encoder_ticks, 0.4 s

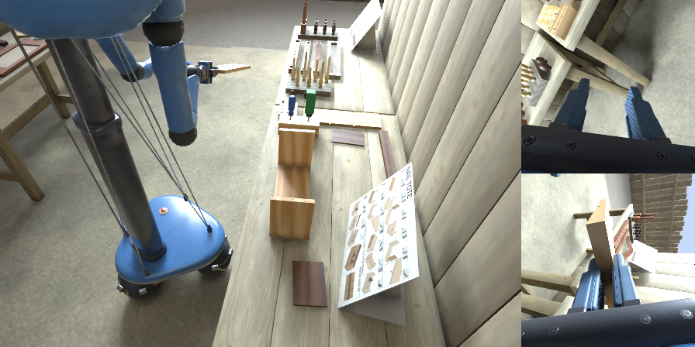R joints -41 -10 118 -27 -44 115, 494 43 238, 87 32 -37, 33 18 93, 16. L joints 23 15 70 58 -96 20, 532 208 98, 20 -83 -52, -59 33 -74, 46. Torso joints 717. Base. Camera -513 -1069 993, 55 46 -69, 63 -77 -1
1587,1935,3392,1737,1543,3357,16,2315,2222,2841,2703,957,2278,46,717,0,0,2048

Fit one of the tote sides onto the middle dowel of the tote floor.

1598,1866,3345,1867,1610,3568,0,2305,2253,2759,2760,988,2285,46,717,0,0,2048
